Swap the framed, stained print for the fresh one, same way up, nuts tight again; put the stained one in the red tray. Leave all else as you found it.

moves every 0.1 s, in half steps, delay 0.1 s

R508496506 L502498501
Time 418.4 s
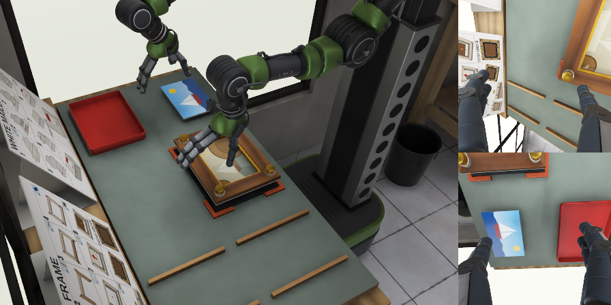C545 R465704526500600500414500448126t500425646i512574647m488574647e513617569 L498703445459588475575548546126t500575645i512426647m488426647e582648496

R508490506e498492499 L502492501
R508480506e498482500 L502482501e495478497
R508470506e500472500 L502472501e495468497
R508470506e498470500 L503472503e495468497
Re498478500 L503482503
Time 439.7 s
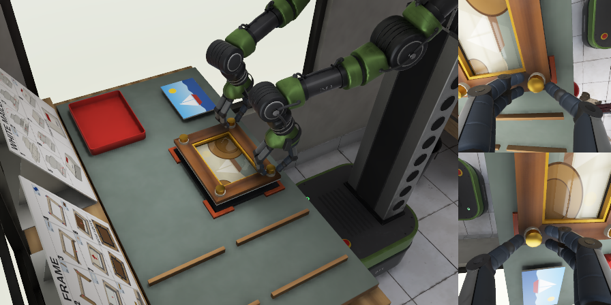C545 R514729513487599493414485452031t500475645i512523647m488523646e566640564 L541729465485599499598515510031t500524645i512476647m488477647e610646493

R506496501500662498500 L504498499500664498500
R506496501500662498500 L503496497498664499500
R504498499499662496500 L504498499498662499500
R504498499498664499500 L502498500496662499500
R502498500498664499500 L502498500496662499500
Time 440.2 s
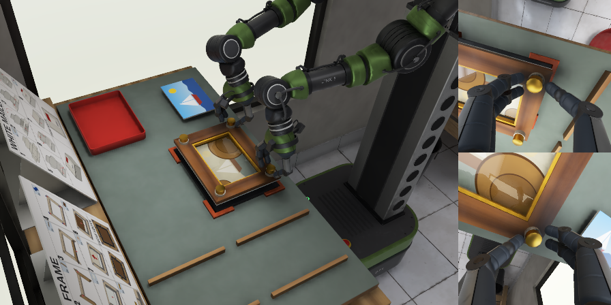C545 R514729513488599510425484565031t500475645i512523647m488523646e571649574 L541729465493599514542515411031t500524645i512476647m488477647e618653499

R502498500498662499500 L500496500496664501500
R502498500498662500500 L500496500498662500500
R501498498496658501500 L500498498498658500500
R500496498497654503500 L500498498497654503500
R499496496497622503500 L498498499497622505500
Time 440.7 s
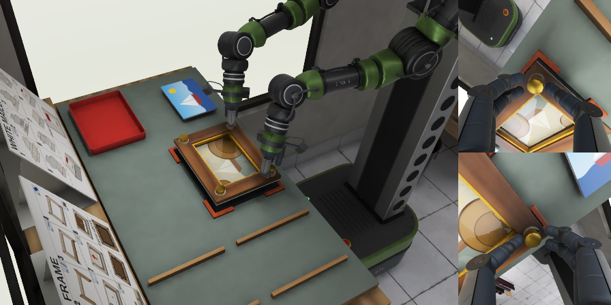C545 R514729513504599515524484596031t500475645i512523647m488523646e580656579 L541729466510599512439516422031t500524645i512476647m488477647e627658500

R501498496496576501500 L500498498497576505500
R501498498496536501500 L500498498
R502498500498514500500
hold
L502498501500502500500
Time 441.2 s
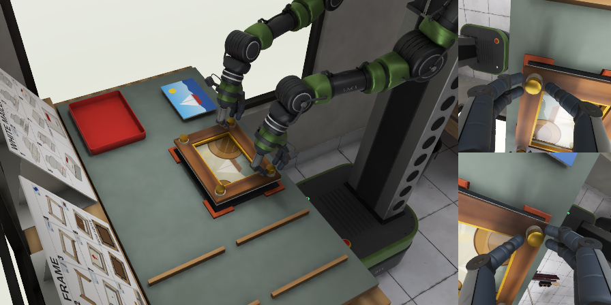C545 R514728513508599512555486583031t500475645i512523647m488523646e582657580 L540729465511599508417514446031t500524645i512476647m488477647e629659500

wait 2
Ri500499500 Li500501500m500501500
R500500502t500508500i500491500m500491500 Lt500492500i500509500m500509500
Rt500501500i500499500m500499500 Lt500499500i500502500m500501500
R500500502500498500500t500505499i500496499m500496499 L500498502500498500500t500495499i500504499m500504499
R500498502500494500500t500504500i500495500m500495500 L500498502500494500500t500496501i500505500m500501500
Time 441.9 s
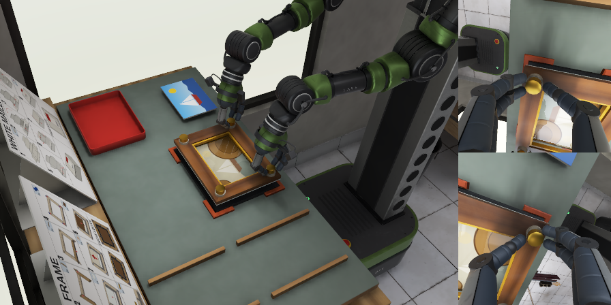C545 R514729513508599512555486583023t500479645i512519647m488519646e581656580 L540729465511599508417514446023t500521645i512481647m488480647e629659500

R502498501500476500500t500504500i500495500m500496500 L502498500500476500500t500496500i500505500m500501500
R504498501500450500500t500503501 L502498500500450500500t500497500m500499500
R504498501500412500500t500501500i500499500m500499500 L504500501500412498500i500501499m500502499
R506498501500380500500t500505498i500497499m500496499 L504500501500380498500t500494498i500504498m500505498
R506500501500358500500t500509496i500494498m500494498 L506498501500358500500t500490496i500506497m500508497
